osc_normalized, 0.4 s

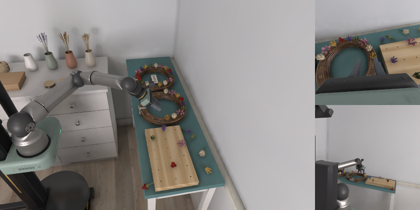R 720 77 122, 71 -8 -70, -11 -99 0, 35. Base. Camera 541 -793 928, 14 73 -67, 98 -17 2

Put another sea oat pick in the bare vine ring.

[-0.219, -0.553, -0.002, 0.001, 0.004, -0.030, 0.37, 0.000, 0.000, 0.000]
